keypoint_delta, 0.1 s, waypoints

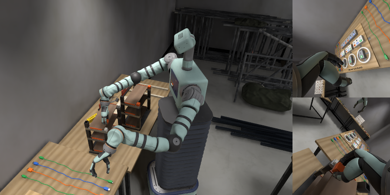R -265 1024 1125, 4 100 3, -19 4 -98, 20, tips 12 22 104, 17 54 106, 3 55 105. L -203 904 629, 11 89 -44, 96 2 28, 44, tips 13 -11 105, 18 -67 105, 4 -67 105. Base. Camera 1336, 1 59 81, 100 -1 0

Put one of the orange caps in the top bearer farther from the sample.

R502506465488501479492498508t501515496i500490497m500496499 L500500500500499500500500501t500500500i500500500m500500500 B500500500
